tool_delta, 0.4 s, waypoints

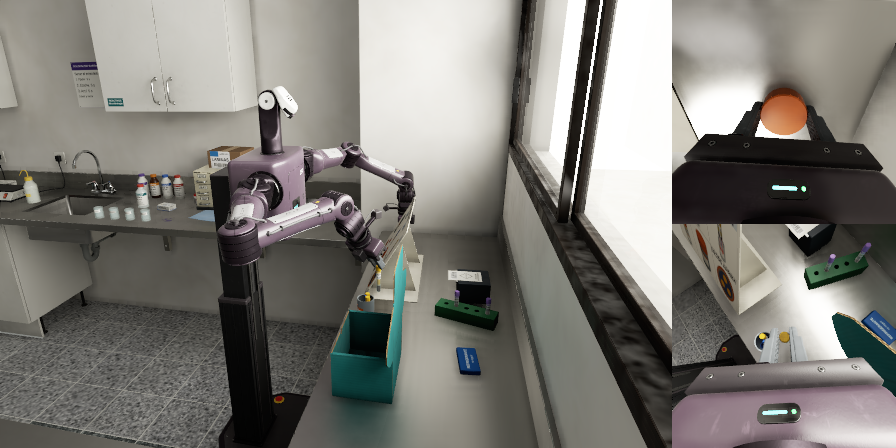R 111 608 1315, 42 80 43, 71 0 -70, 14. L 295 819 2050, 0 100 0, 29 0 96, 61. Base. Camera 837, -1 34 94, 100 3 0

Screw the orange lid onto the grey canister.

R449476482508500489486 L499500500501500500490 B500499500
